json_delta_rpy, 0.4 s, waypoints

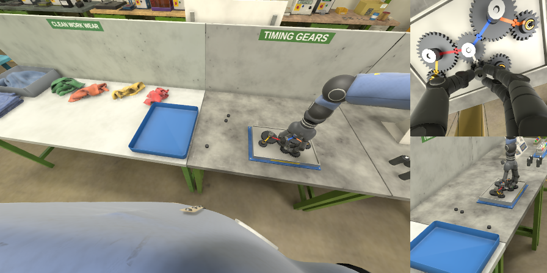R 657 -260 77, 0 0 -100, -26 -97 0, 14, tips 0 -19 176, 15 18 177, -15 18 178. Base. Camera 125 20 717, 55 21 -81, 35 -93 -1

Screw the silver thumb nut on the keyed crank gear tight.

{"arm": {"position": {"x": 2.0, "y": -1.6, "z": 0.5}, "rotation": {"roll": 0.1, "pitch": -0.5, "yaw": -43.5}, "grip": 0.00, "thumb": {"thumb_x": 0.0, "thumb_y": 29.2, "thumb_z": -15.4}, "index": {"index_x": 0.0, "index_y": -23.4, "index_z": -9.8}, "middle": {"middle_x": 0.0, "middle_y": -23.7, "middle_z": -10.9}}}
